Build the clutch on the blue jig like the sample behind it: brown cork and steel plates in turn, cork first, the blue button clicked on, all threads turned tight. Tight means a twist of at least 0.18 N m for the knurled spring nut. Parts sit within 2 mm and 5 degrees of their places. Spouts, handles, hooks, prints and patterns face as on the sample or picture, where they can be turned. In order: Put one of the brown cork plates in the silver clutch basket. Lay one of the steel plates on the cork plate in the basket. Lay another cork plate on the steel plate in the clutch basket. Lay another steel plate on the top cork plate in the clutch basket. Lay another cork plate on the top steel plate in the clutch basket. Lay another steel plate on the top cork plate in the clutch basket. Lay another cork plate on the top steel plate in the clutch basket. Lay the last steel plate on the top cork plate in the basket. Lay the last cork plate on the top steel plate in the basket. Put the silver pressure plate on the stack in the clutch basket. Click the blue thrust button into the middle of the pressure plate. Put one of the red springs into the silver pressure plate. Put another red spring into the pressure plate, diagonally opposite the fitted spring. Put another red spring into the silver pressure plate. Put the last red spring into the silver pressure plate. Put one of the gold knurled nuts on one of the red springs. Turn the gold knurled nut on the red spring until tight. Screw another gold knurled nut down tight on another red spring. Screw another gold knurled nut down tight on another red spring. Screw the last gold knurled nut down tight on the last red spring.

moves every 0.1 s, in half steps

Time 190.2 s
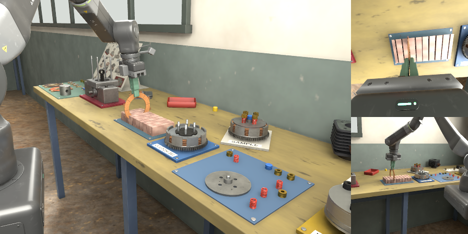C518 R467563504509599508562501421002e428446434

hold
R475498477494500505500
hold
hold
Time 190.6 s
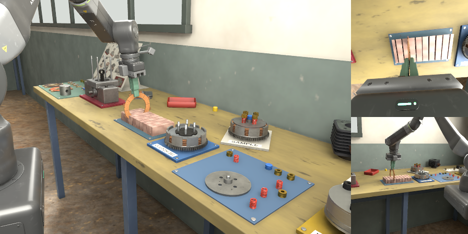C518 R467563504510599509562501421002e428446434

R475498477
R475498477494500505500
hold
R475498477494500505500
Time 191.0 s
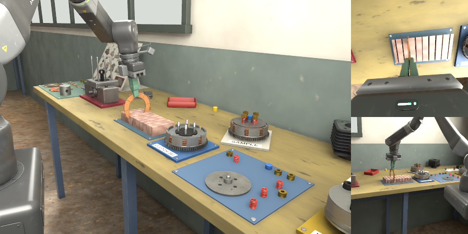C518 R466563504510599509562501421002e428446434

hold
hold
R475498477494500505500
hold
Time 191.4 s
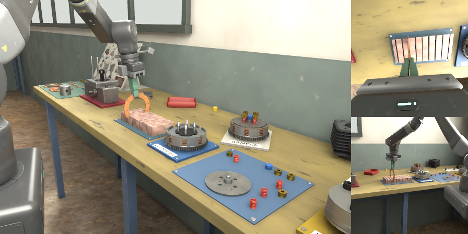C518 R466563504511599510562501421002e427446433

hold
R475498477493500504500
hold
hold
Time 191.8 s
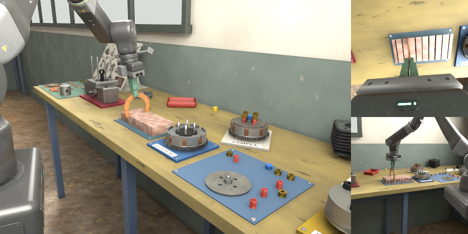C518 R466563504511599510562501421002e427445433

hold
R476498479494500505500
hold
R476498479
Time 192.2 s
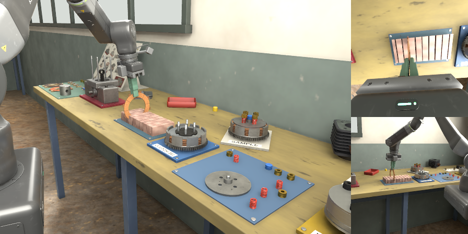C518 R466563504512599510562501421002e427445433

hold
R475498477494500505500
hold
hold
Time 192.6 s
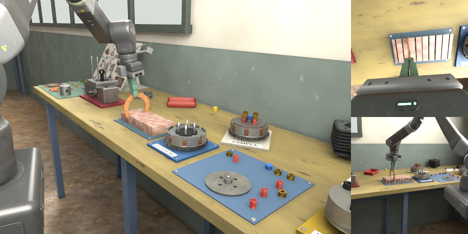C518 R466563504512599511562501421002e427445433

hold
R476498479494500505500
hold
R475498477
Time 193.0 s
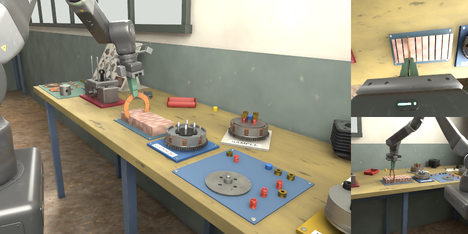C518 R466563504513599511562501421002e427445433

R475498477494500505500
hold
hold
R475498477494500505500
